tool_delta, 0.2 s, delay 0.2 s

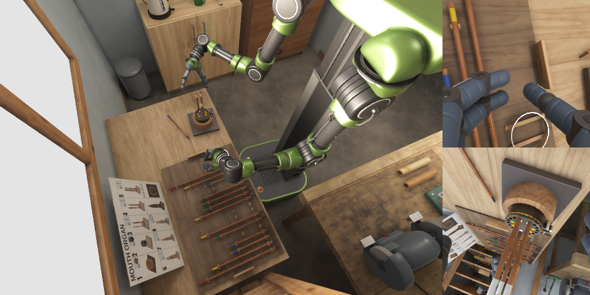R -155 975 872, 1 73 -68, 82 38 43, 126, tips 0 -75 146, 12 74 147, -12 74 147. L -76 1008 423, -50 84 20, -10 -28 95, 13, tips 0 16 146, 12 -15 147, -12 -14 147. Base. Camera 1911, 0 90 45, 100 0 0

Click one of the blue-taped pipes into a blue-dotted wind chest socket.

L484414539514466480500t500500500i500500500m500500500 B500500500
